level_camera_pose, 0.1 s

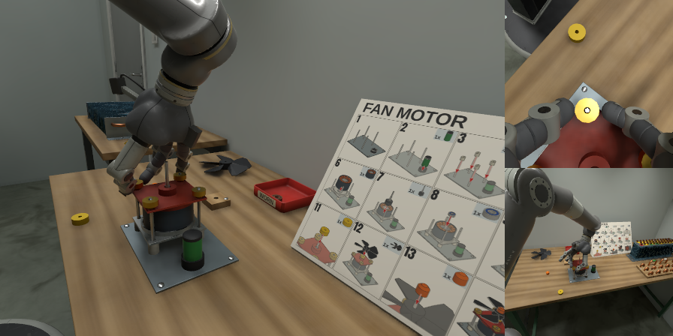R -195 202 485, -44 88 19, 32 -4 95, 27, tips 0 -27 174, 30 99 175, 0 23 177, -30 101 174. Camera 1111, 2 33 94, 100 -5 0
R451551371456588519532496595027t500500500i500500500m500500500r500500500

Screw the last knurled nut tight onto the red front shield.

R451550371460590517531496595031t500499501i500520487m500502500r500516490
